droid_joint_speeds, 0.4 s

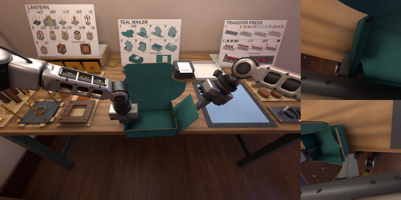R joints 67 53 -77 98 99 -70 33, 439 -169 941, -5 46 -89, 9 -88 -46, 0. L joints 87 30 -120 100 81 -60 79, 409 124 840, 1 0 -100, 10 -100 0, 9. Torso joints 464. Base. Head 3 48. Camera 116 3 1336, 67 4 -74, 5 -100 0

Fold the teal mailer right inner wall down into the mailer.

[0.29, -0.47, -0.19, 0.16, -0.48, -0.34, 0.79, 0.68, 0.00, 0.00, 0.00, 0.00, 0.00, 0.00, 0.00, 0.96, 0.000, 0.000, 0.000, 0.000, 0.00, 0.00]
